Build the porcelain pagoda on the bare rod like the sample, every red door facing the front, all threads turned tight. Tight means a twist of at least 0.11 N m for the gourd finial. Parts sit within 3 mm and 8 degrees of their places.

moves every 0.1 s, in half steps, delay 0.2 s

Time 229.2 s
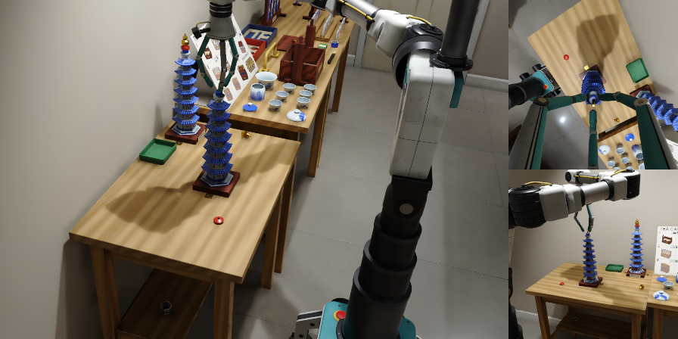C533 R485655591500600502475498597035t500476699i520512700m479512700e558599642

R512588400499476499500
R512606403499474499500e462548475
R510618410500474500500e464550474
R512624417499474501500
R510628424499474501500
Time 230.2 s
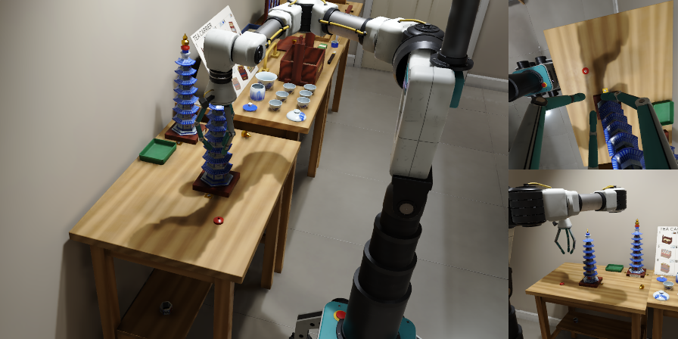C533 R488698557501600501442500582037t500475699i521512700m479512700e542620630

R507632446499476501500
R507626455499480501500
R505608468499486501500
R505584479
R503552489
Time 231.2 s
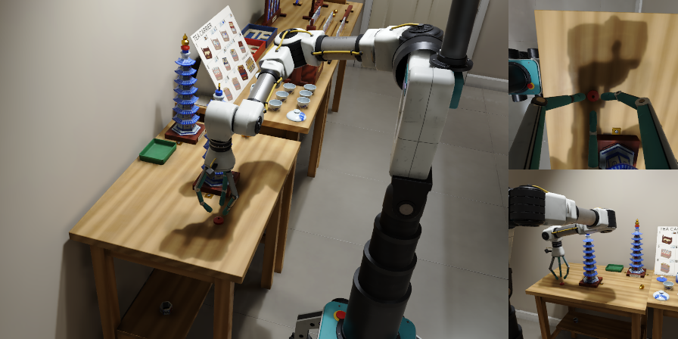C533 R489731546500600500429500571037t500475699i521512700m479512700e538638620

R501524499e500508497
R503548500e502520493
R503560500
R501552499
R503534497
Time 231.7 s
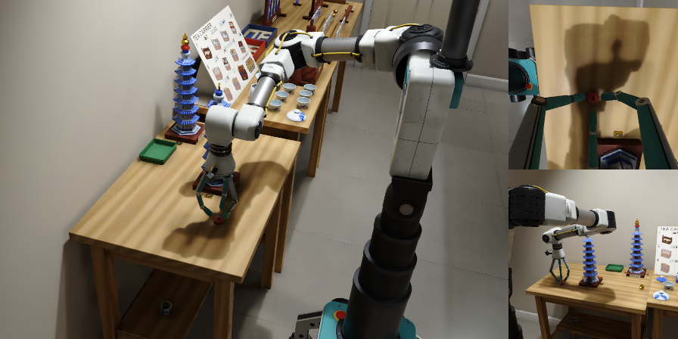C533 R489737546500600500429500571037t500475699i521512700m479512700e539640620

hold
hold
R501502499t500502500i498499500m503499500
Rt500504500i496498500m504498500
Rt500504500
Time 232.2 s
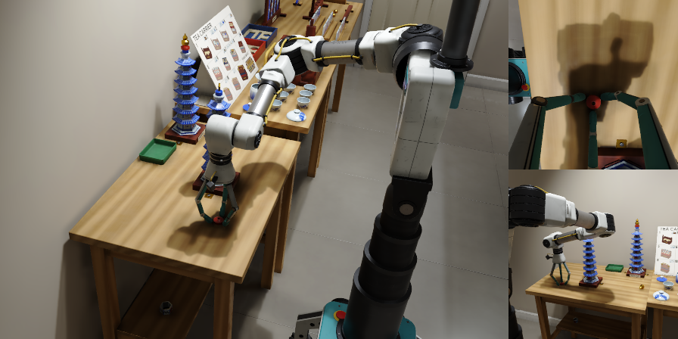C533 R489742546500600500429500571036t500476699i521512699m478512699e539643619

Rt500504500i496498500m504498500
Rt500504500i496498500m504498500
Rt500504500i496498500m504498500
Rt500501500i499499500m502500500
Rt500504499i493496498m507497498
Rt500509497i488493496m512493496
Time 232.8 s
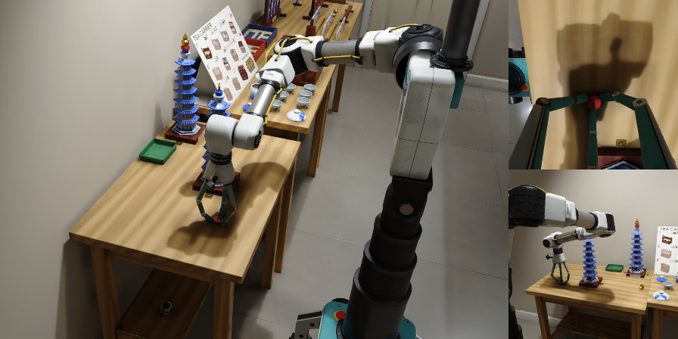C533 R489742546500600500429500571027t500481700i517510700m482510700e539643619

Rt500511496i486492495m514492495
hold
Rt500509497
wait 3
R503498497
hold
R501494499
R501480499
R501458499
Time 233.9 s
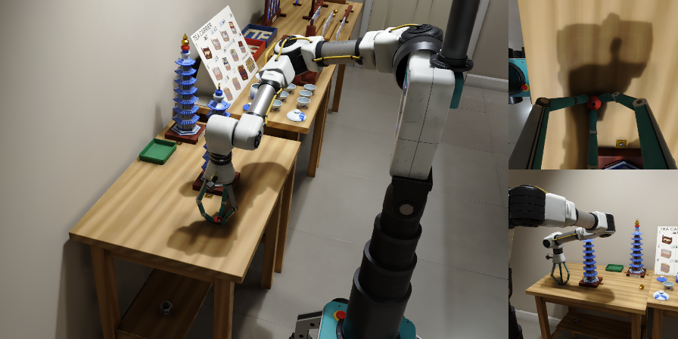C533 R489742546500600500429500571025t500482699i516510699m483510699e539643619

R501426501
R501402507500504500500e500446523
R500382520501510499500e504434530
R497372531501516499500e509428536
R498366541501520499500e515430539
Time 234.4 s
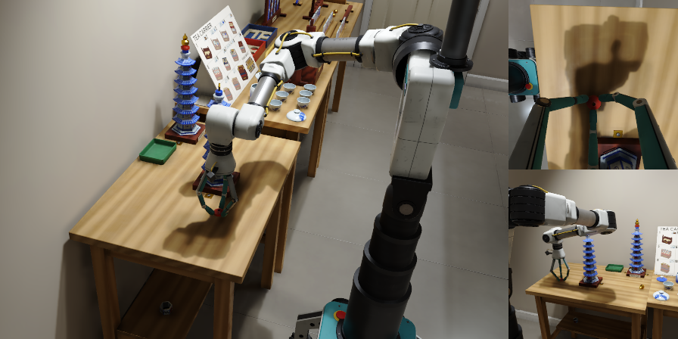C533 R489730547500600500430500571025t500482699i516510699m483510699e539635622

R498364547500524500500e522428543
R496362548500524500500
R496360551500526500500
R496360551501526499500
R498360549501526499500
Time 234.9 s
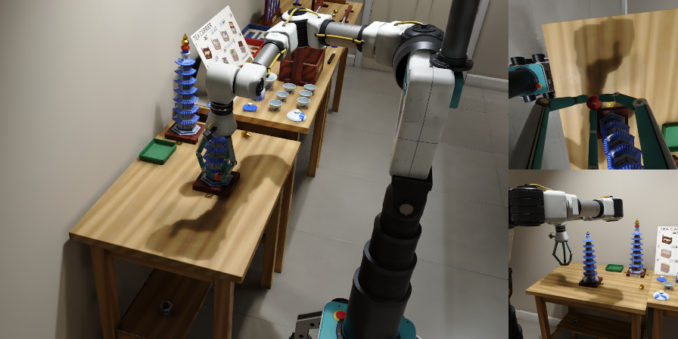C533 R488700557499600500443500582025t500482699i516510699m483510699e543621631

R498362549501526499500e525430526
R498362549501526499500e526426522
R496362551501526499500
R496360551501526499500
R496366554501526499500
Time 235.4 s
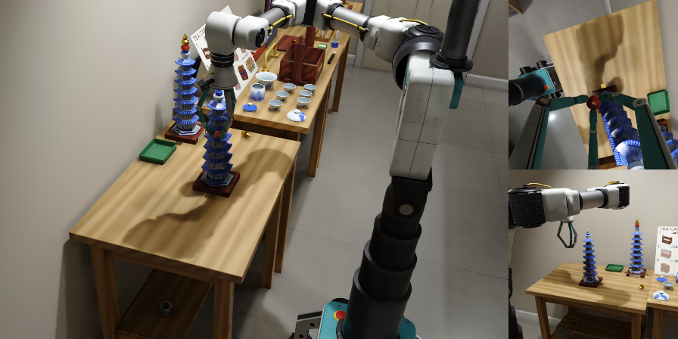C533 R487672568500600500459500591025t500482699i516510699m483510699e549606636

R494374561500524500500
R493406579500520500500
R492444596500516500500
R492480593
R493502579
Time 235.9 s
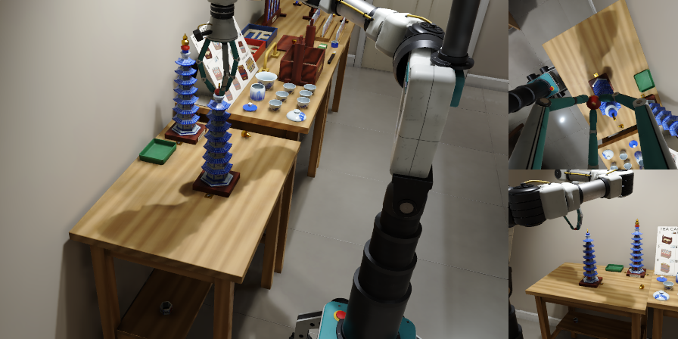C533 R486651580500600500473500596025t500482699i516510699m483510699e555597640

R498508549
hold
hold
hold
Rt500508498i486493495
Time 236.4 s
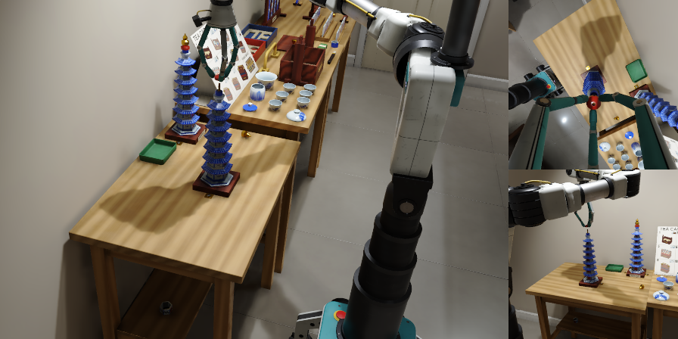C533 R485651593500600500476500597025t500482699i516510699m483510699e559598643

hold
hold
hold
R500498494
hold
hold
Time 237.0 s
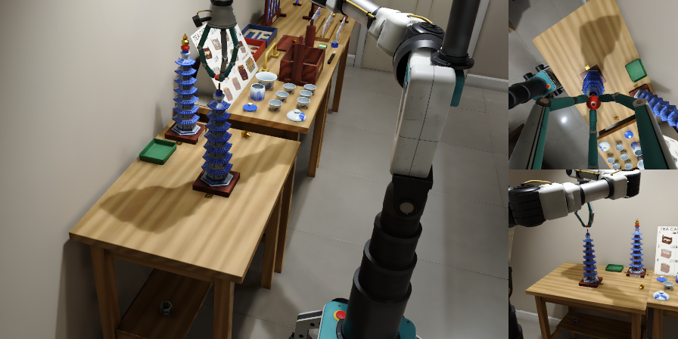C533 R485651593500600500476500597025t500482699i516510699m483510699e559598643

hold
hold
R503508497
R503520497
R503532497499502501500
R501536499
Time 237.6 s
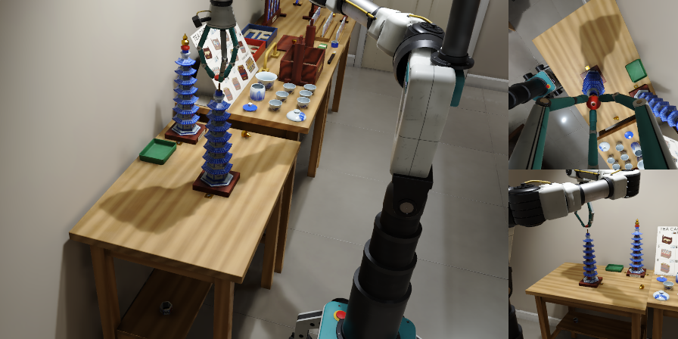C533 R485652593500600500476500597025t500482699i516510699m483510699e559599643

R501536499
R502532496500500500500
R502520496
Rt500506498i490494497m510494497
R503502497t500502499i497498499m503498499
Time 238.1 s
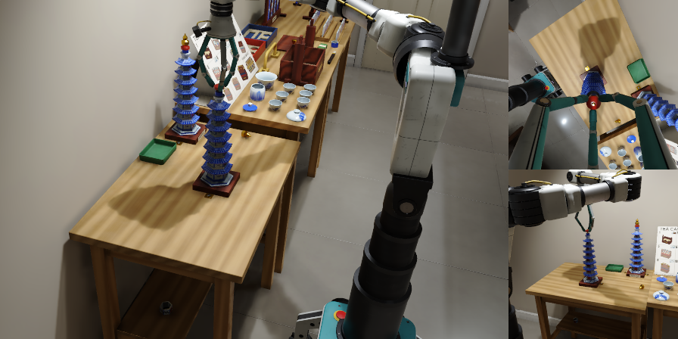C533 R485659593500600500477500597025t500482699i516510699m483510699e560603644

Rt500499500i501500500m499500500
Rt500499500i501501500m499501500
Rt500498500i501501500m499501500
Rt500498500i502501500m498501500
Rt500498500i502501500m498501500
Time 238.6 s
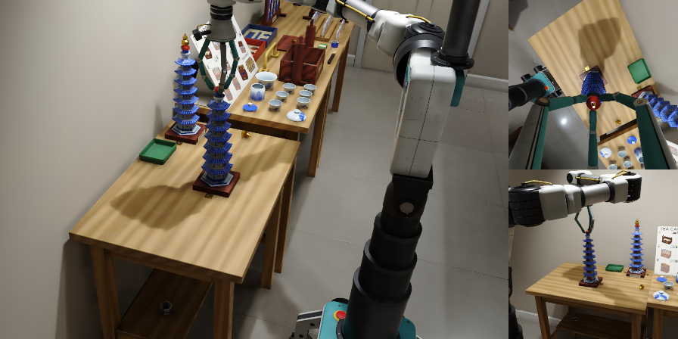C533 R485660593500600500476500597031t500479699i519511699m480511699e560603644

Rt500497500i502501500
Rm499501500
Ri501501500
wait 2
R500468497i501500500
R503440503t500497500i503501500m498502500
R511426531501506499500
R521434568503514500500
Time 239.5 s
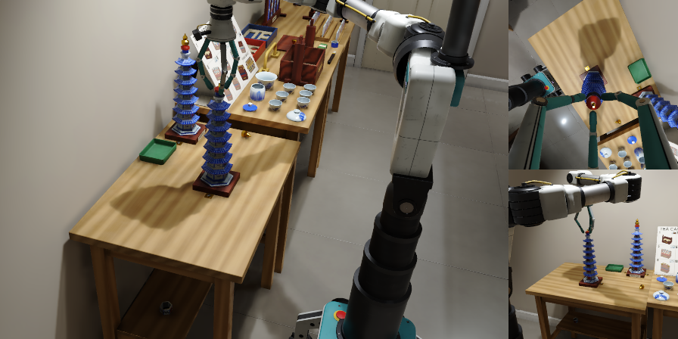C533 R485656593500600500477500597038t500475699i522513699m478513699e560601644

R532456605504522499500e563486537
R538476627504526499500
R541488635504528499500
R541496638504528499500
R541496638506528500500
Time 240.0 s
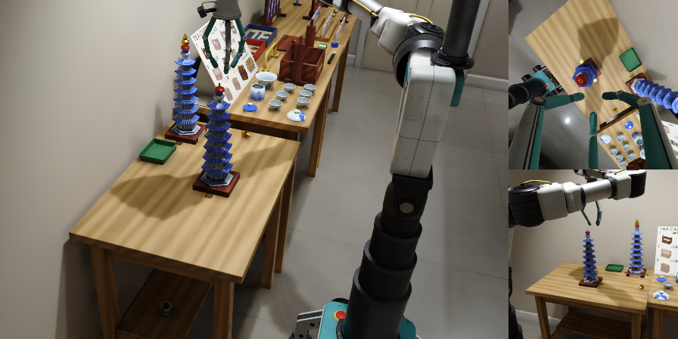C533 R491648613501600501490499600041t500473699i524513699m477514699e571599650

R541498638506528500500
R542498637506528500500e567510527
R542502637507528499500e563510523
R540524631507530499500e558514520
R536550618508534500500
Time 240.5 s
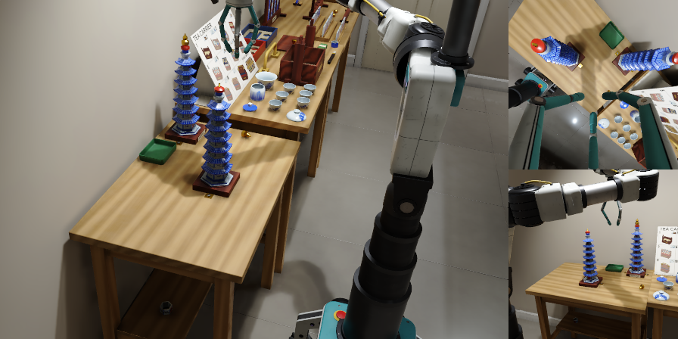C533 R498648639501600504508496600041t500473699i524513699m477514699e585601656

R528584593508536500500
R521612568508536500500
R516630543507534502500
R509640524507532502500
R505642511508530503500e518538505
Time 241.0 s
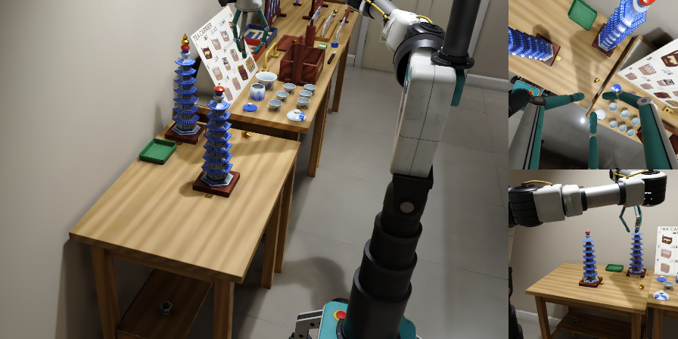C533 R505663661503600508532492594041t500473699i524513699m477514699e594608659

R503644503507528504500
R504644499506528503500
R503646497506528503500
R502646496506528503500
R502646496506526503500
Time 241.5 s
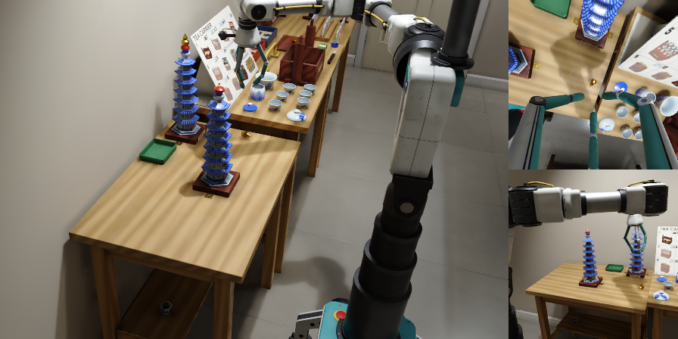C533 R506692664504599511551488585041t500473699i524513699m477514699e595616659

R504638502506524503500e480544491
R507628507506518503500e483538491
R507606513504512504500e485532493
R507582516503508503500
R507548513
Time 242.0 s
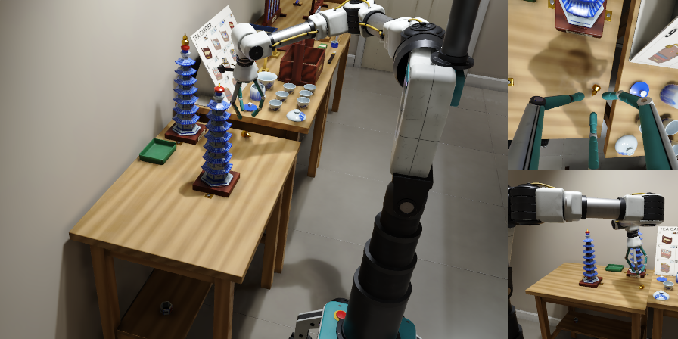C533 R506721665505599514565486575041t500473699i524513699m477514699e591624658

R506522506
hold
hold
hold
hold
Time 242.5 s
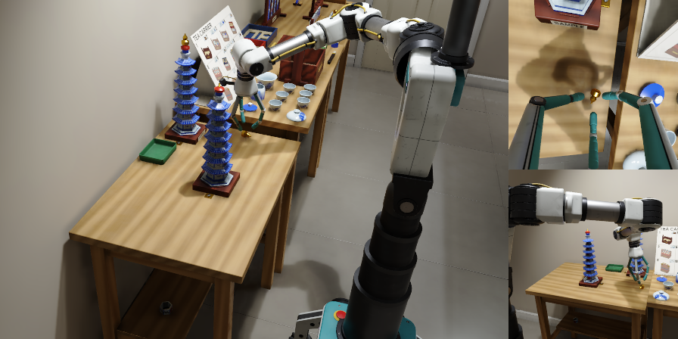C533 R507730667505599515567486573041t500473699i524513699m477514699e590626657

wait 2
R504522507
R507546516
R508558517
R505552511
R503532506
R503516500
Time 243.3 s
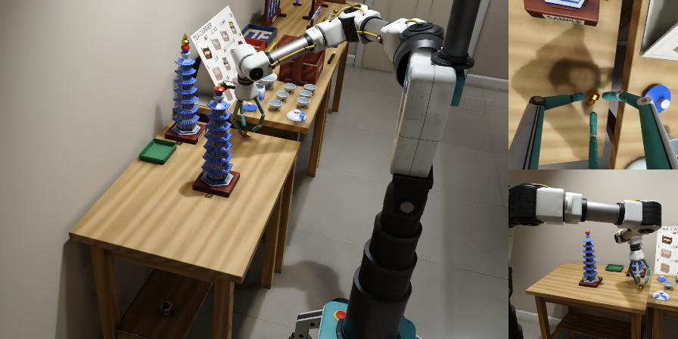C533 R507738670505599515567486573041t500473699i524513699m477514699e589630657

hold
Rt500501500i498499500m502499500
Rt500503500i496498500m504497500
hold
Rt500503500i496498500m504498500
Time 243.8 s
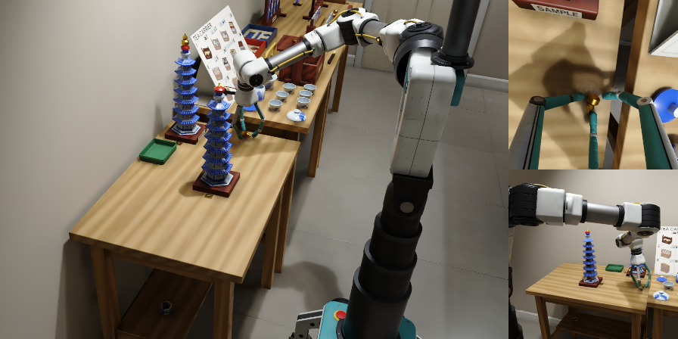C533 R508740670505599515567486573038t500475699i522512699m479513699e589631656

Rt500503500i496498500m504498500
Rt500503500i496498500m504498500
Rt500503500i496498500m504498500
Rt500499500i501500500m504498500
Rt500501500i498498499m502498499
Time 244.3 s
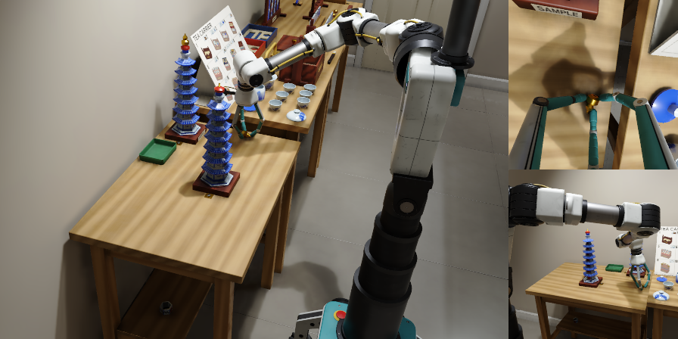C533 R508740670505599515567486573028t500478699i517510699m484510699e589631656

Rt500506498i492495497m506496497
Rt500506498i494497498m503497498
Rt500505499i497497500m501498500
Ri498496499
Ri498495499m502497499
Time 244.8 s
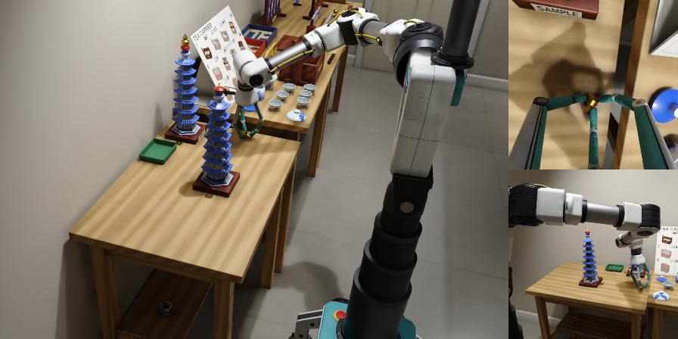C533 R508741670505599515567486573024t500479699i514510699m486509699e589631656

Rm503496499
Rt500505499
hold
Ri497495499
Rt500506499m502496499
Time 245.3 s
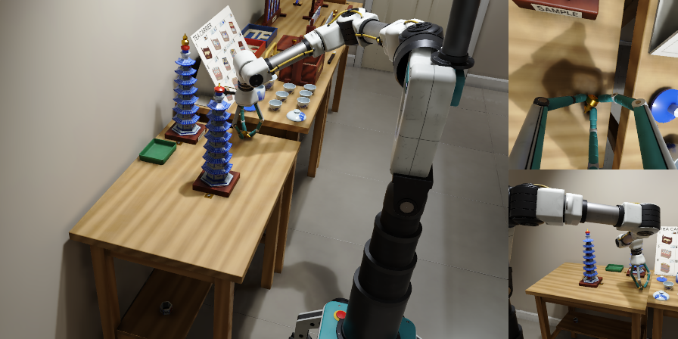C533 R508740670505599515567486573023t500478699i515508699m487508699e589631656

R501496499t500506498
Rt500507498i497495498
hold
R501496499m503496498
Ri497494498
hold
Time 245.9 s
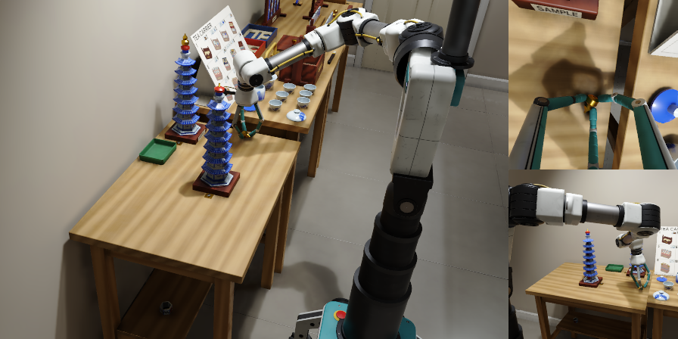C533 R508740670505599515567486573023t500479699i514508699m486508699e589631656

hold
R500478494m503495499
R499458487
R494432473497494500500
R490414457494486500500e507468507
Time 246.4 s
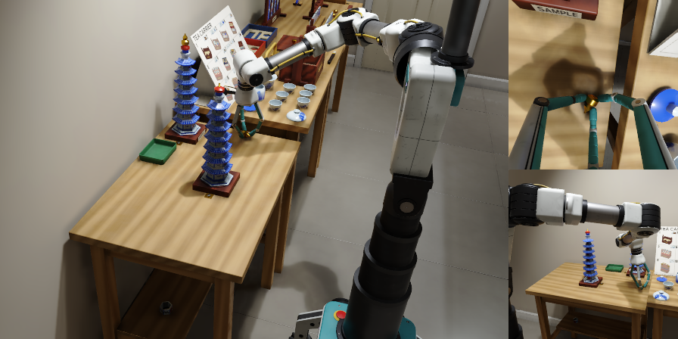C533 R507738670505599515567486573023t500479699i515508699m486508699e589630657

R488414450487464498500
R488422450480444497500
R491436456475428497500
R491446462472420499500
R489452463470416504500
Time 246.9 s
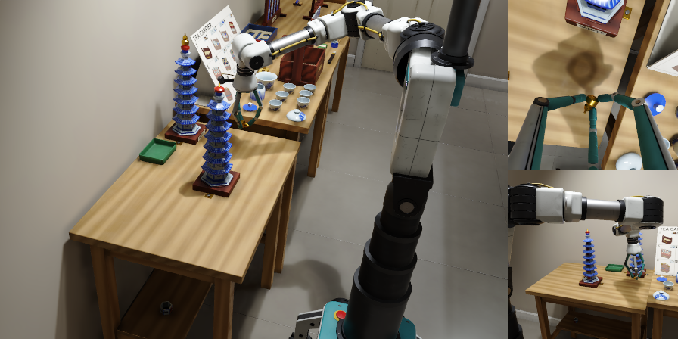C533 R505722660503600505540495592023t500479699i515508699m486508699e591624658

R491454464470414506500
R491454464471414511500e501488501
R491454464473416512500e499484501
R492456463474416516500
R492458463474416519500
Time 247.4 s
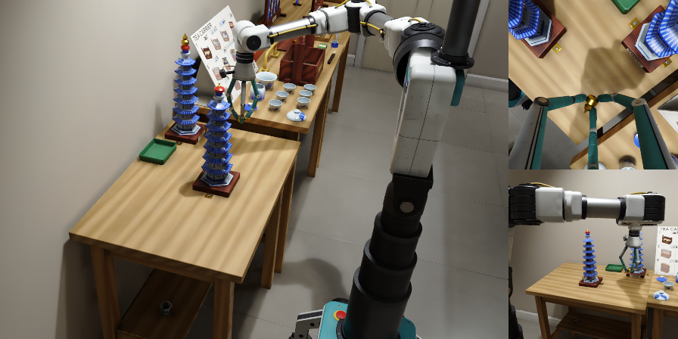C533 R502713652500599485481514597023t500479699i515508699m486508699e593621659

R491456464473416523500
R491456464473418526500
R491456464474420528500
R492456463475420532500
R492458463475420535500
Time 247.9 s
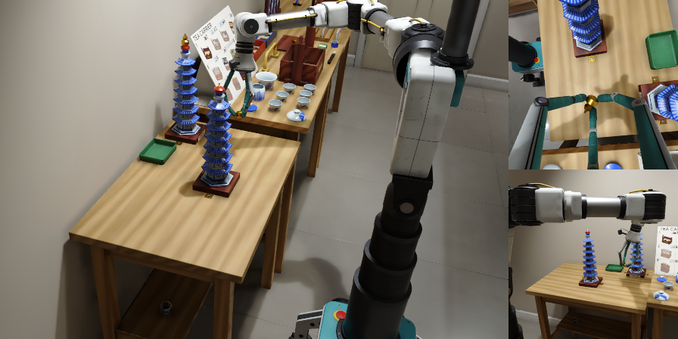C533 R500706644497595468433522571023t500479699i515508699m486508699e593620659

R492458463477422539500
R492458463476424542500
R492458463476426545500e490500498
R491458462476426548500
R489456463476428550500
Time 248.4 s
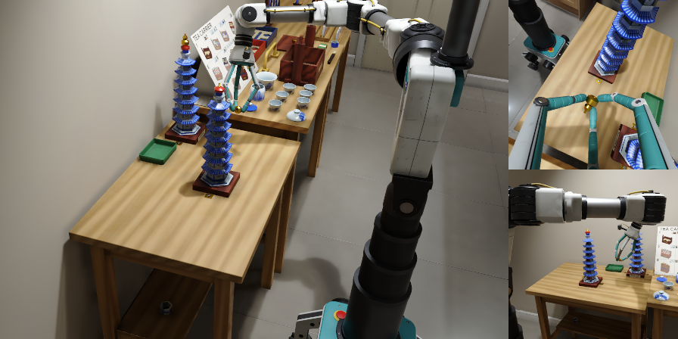C533 R498696635494586449401503516023t500479699i515507699m486508699e593621659

R489458463478430552500
R491458464479432556500
R494456465479434559500
R494456467479438562500
R495452472480440563500
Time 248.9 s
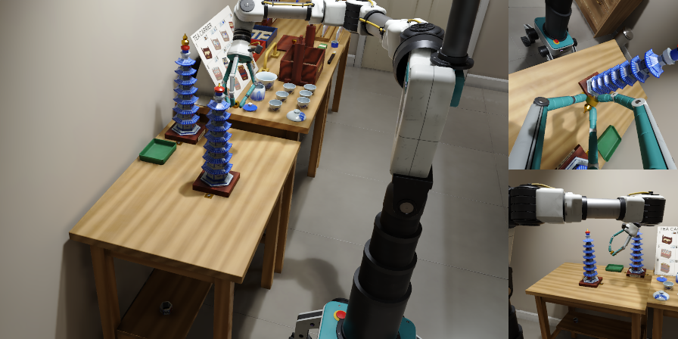C533 R495687627492574433411465471023t500479699i515507699m486507699e591622658

R495452474479442565500
R495450477480444566500
R496450479480446569500e492512494
R496448479481450573500e492510497
R498448480480452575500e490510496
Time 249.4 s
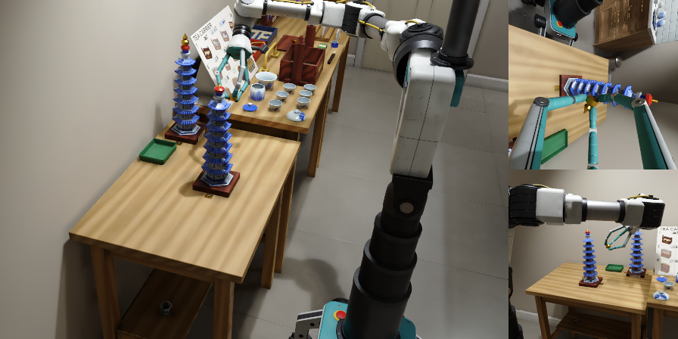C533 R494677622490560421453427451023t500479699i515507699m486507699e590625658

R498448480481454576500
R496446482483458577500i498496499m503495498
R498448483481460579500
R498446483483464580500
R499448482481466582500
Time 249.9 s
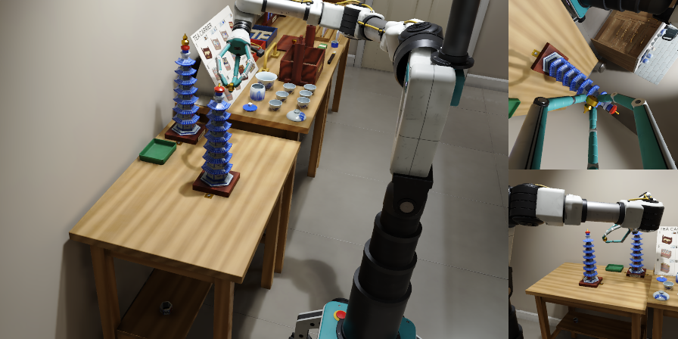C533 R492667618489545412507412454023t500479699i515507699m486507699e590627657

R498446480483470583500
R498446480483474583500e490516496
R498448480483476586500
R498448480483480586500
R496448479484482587500
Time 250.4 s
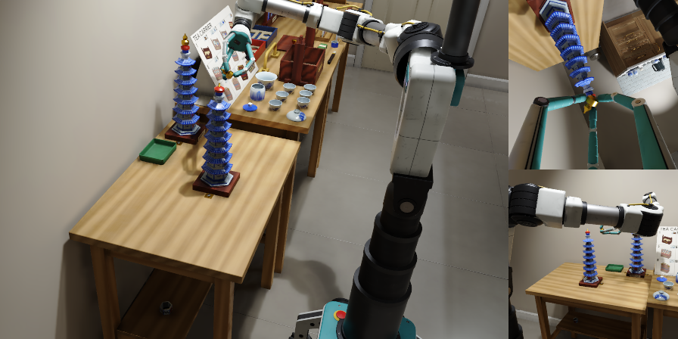C533 R491656615487527405564429471023t500479699i515507699m486507698e589631656

R495450474484486587500e490554484
R492456463484488585500e486576474
R487476435487492568500e485596464
R479496412490496548500e483602456
R478510408492500527500e483592456
